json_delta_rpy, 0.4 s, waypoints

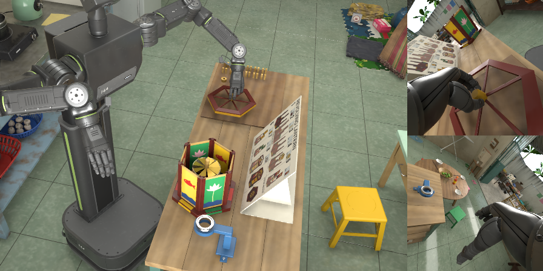R 432 -338 1200, 0 0 -100, 94 -34 0, 81, tips 13 -10 103, 18 89 104, 3 90 105, -11 90 102, -24 88 86. L 329 495 915, 0 0 -100, -59 81 0, 16, tips 12 -24 104, 20 -53 106, 5 -53 105, -8 -34 52, -18 -33 47. Base. Camera 1157 -877 2102, -43 61 -67, 79 62 6

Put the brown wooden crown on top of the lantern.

{"right": {"position": {"x": 0.0, "y": -0.7, "z": -0.2}, "thumb": {"thumb_x": -0.1, "thumb_y": 0.0, "thumb_z": 0.0}}, "left": {"position": {"x": 39.6, "y": -86.2, "z": 62.5}, "rotation": {"roll": 0.0, "pitch": -0.3, "yaw": 4.9}, "grip": 0.01, "thumb": {"thumb_x": 1.6, "thumb_y": -7.6, "thumb_z": -2.0}, "index": {"index_x": -0.9, "index_y": 4.4, "index_z": -1.0}, "middle": {"middle_x": 0.0, "middle_y": 2.5, "middle_z": -0.9}, "ring": {"ring_x": 0.0, "ring_y": -0.5, "ring_z": -2.1}, "little": {"little_x": 0.0, "little_y": -1.2, "little_z": -2.3}}}
